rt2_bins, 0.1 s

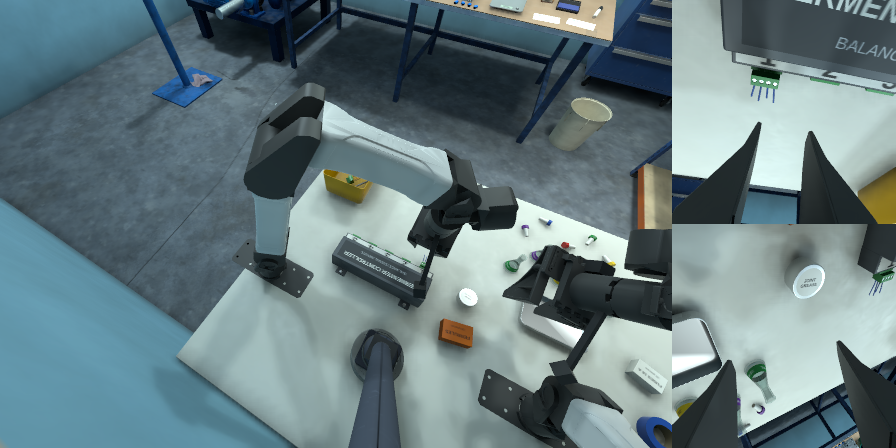R 205 -198 104, 32 43 -85, -17 90 39, 75. L 242 3 70, 40 1 -92, 0 100 1, 33. Camera -100 34 631, 46 26 -85, 49 -87 0

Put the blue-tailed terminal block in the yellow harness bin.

0 128 128 128 128 128 128 0 125 124 125 128 128 128 142
